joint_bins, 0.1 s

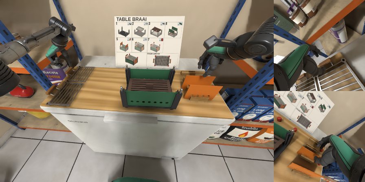R joints 109 68 -91 117 60 -66 55, 564 -241 135, 14 -1 -99, 99 0 14, 36, tips 15 22 124, 23 72 125, 6 72 125, -10 41 66, -21 39 60. L joints 101 36 -89 39 55 -93 91, 657 483 76, 0 -4 -100, 0 -100 4, 48, tips 15 -15 124, 24 -78 125, 7 -78 125, -10 -40 66, -21 -39 59. Torso joints 201. Base. Head 5 36. Camera 164 8 399, 69 8 -72, 9 -100 -2

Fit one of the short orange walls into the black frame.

128 128 128 128 128 128 128 95 128 128 128 128 128 128 128 128 128 128 128 128 128 128 128 128 128 128 128 128 128 128 127 128 128 128 128 128 128 128 128 128 128 128 128 128 128 128 128 128 128 128 128 128
